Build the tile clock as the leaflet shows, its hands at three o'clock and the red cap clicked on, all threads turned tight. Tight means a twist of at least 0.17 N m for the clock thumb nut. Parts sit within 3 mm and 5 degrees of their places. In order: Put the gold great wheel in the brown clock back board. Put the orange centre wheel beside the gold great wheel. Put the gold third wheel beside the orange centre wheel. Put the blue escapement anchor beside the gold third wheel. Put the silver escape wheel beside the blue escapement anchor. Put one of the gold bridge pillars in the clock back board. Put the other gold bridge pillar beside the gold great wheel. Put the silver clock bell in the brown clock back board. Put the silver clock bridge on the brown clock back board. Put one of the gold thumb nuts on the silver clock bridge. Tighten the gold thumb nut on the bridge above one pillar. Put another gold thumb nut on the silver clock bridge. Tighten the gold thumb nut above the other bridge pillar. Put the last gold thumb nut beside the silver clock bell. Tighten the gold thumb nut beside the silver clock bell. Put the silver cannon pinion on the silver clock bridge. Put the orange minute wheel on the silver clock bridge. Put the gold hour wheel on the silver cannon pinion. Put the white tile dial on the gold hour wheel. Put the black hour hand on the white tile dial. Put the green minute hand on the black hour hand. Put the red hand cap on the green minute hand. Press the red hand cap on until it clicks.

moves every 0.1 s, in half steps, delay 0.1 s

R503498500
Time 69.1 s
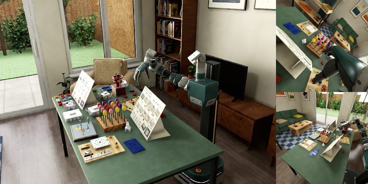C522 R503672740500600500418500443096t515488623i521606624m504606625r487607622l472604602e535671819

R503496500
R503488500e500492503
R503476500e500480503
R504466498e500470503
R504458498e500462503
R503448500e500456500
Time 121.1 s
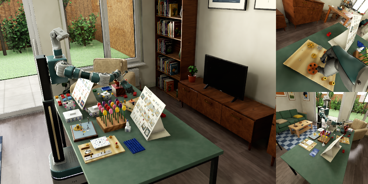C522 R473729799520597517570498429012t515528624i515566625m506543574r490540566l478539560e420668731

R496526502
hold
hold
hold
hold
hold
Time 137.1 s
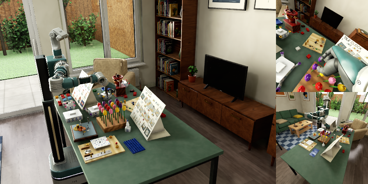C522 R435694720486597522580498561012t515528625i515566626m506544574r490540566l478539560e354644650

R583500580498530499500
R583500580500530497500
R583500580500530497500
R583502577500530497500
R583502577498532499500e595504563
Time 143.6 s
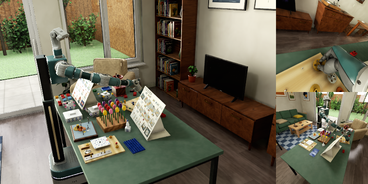C522 R512744792508597524596498474001t515535625i516556627m507544568r490541560l479540555e419672740

R497458500
R496434502e512464479
R496408499
R494392498
R492384494500498500500
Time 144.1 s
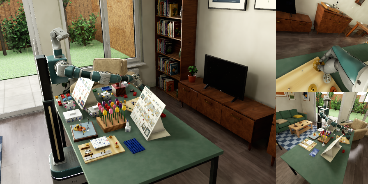C522 R512729792509597524596498474001t515535625i516556627m507544567r490542559l478541554e421665734

R486384488500496500500
R476386478500494500500t502509498e501444442
R466392469500490500500e496446432
R456400458500486500500e490452423
R447412446500482500500
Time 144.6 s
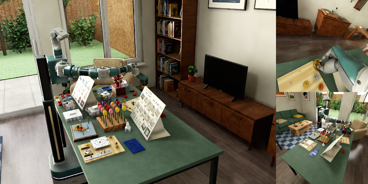C522 R506700787508597525598497479000t515535625i516557627m507544567r490542559l478541554e422651719

R437428437500480500500
R428444428500478503500
R422460424500476503500
R419472420500474500500
R418484418500474500500
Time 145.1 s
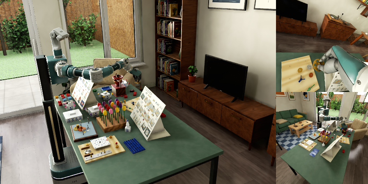C522 R489685769503597526600497498000t515535625i516557627m507544567r490542559l478541554e413645693

R417492416500474503500
R418498418500472503500
R418500418500472500500t503509497
R419500417500474500500
R417498416500474500500
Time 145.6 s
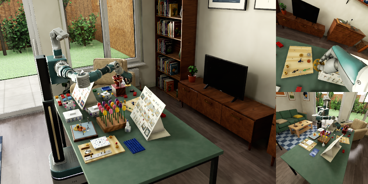C522 R468683747497597526598497521000t516535625i516557627m507544567r490542559l478541554e393645669

R417498416500474503500
R419498417500474503500
R421500418500474500500
R419498417500474500500
R419498417500474500500
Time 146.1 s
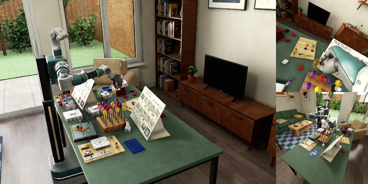C522 R447684725491597524590497543000t517535625i516557627m507544567r490542559l478541554e367644654

R418498418499474502500
R418500418499474502500t500508498
R419500417500474503500
R419498417500474503500
R419498417500474500500
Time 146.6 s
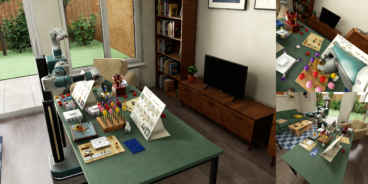C522 R425683704485596522578498563001t516534625i516556627m507544567r490542559l478541554e341642649

R419502417499474502500
R421508418499474502500
R422518419499474502500e452562510
R424530420499474502500e459566510
R429546424499476502500
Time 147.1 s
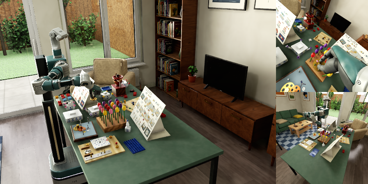C522 R404686683482597518561497579001t516534625i516556627m507544567r490542559l478541554e321647651

R431560430498478503500
R439574441499480502500
R451588451499482502500
R463600462499486502500
R473606472499490502500e502532504
